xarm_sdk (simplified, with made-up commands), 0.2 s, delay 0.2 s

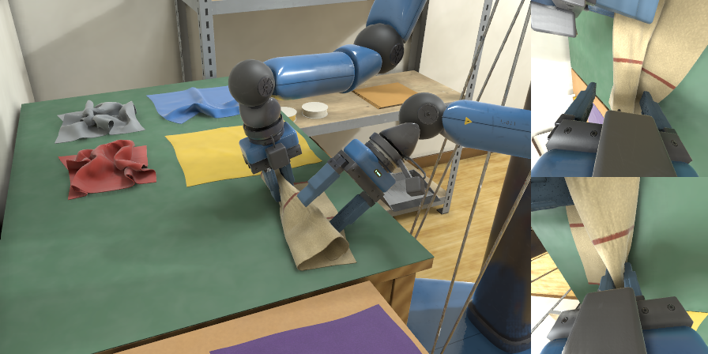R 502 -54 825, -25 1 -97, 97 -2 -25, 19. L 483 69 850, 77 -2 -64, -64 2 -77, 81. Base. Camera 808 668 1312, -30 -81 -50, -93 36 -2
right.set_servo_cartesian([502.2, -54.2, 825.5, -165.8, 0.0, 88.6])
right.set_gripper_position(170)
left.set_servo_cartesian([483.1, 68.5, 850.4, -129.8, 0.0, -91.8])
left.set_gripper_position(732)
base.move(0.0, 0.0, 0.0)

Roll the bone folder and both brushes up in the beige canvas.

right.set_servo_cartesian([502.1, -54.2, 824.6, -165.7, 0.0, 88.6])
right.set_gripper_position(124)
left.set_servo_cartesian([492.4, 67.4, 845.4, -144.8, -0.1, -91.8])
left.set_gripper_position(768)
base.move(0.1, -0.2, 0.0)
